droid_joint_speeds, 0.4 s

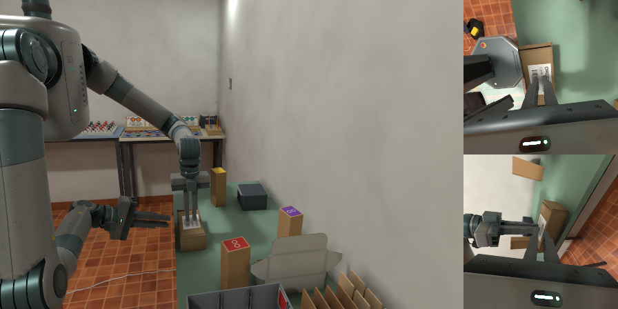R joints 8 31 -92 120 -63 -74 -3, 356 -10 93, 90 28 -34, -32 -10 -94, 13. L joints 51 19 -86 108 52 -94 0, 446 31 77, 0 0 -100, 100 5 0, 13. Torso joints 885. Base. Camera 381 -886 619, 21 93 -31, 98 -21 3

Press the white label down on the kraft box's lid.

[0.00, 0.00, 0.00, 0.00, 0.00, 0.00, 0.00, 0.90, -0.02, -0.01, -0.01, -0.04, -0.02, 0.03, -0.02, 0.90, 0.000, 0.000, 0.000, 0.000]
